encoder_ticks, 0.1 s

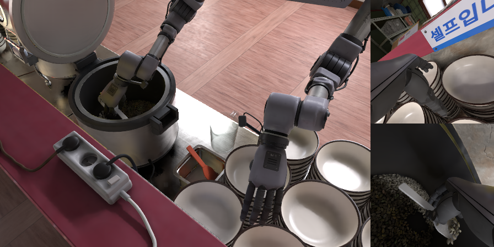R joints -10 41 86 16 -52 20, 383 -602 206, -20 -22 -95, 94 -31 -13, 15, tips 15 31 124, 22 61 125, 5 61 125, -12 43 55, -28 40 51. L joints 38 -19 73 158 62 -166, 708 -1 424, 24 -6 -97, -97 -11 -24, 96, tips 15 12 123, 26 -105 124, 5 -106 125, -16 -106 122, -40 -102 103. Torso joints 717. Camera 1112 21 1123, -61 -28 -74, -37 93 -4
1931,2516,3021,2235,1452,2279,15,15,31,124,22,61,125,5,61,125,-12,43,55,-28,40,51,2486,1837,2878,3847,2748,155,96,15,12,123,26,-105,124,5,-106,125,-16,-106,122,-40,-102,103,717

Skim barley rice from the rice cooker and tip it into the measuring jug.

1929,2537,3027,2277,1456,2305,0,17,47,120,21,52,122,5,54,122,-12,42,56,-27,39,51,2486,1836,2877,3847,2748,155,96,15,12,123,26,-105,124,5,-106,125,-16,-106,122,-40,-102,103,718
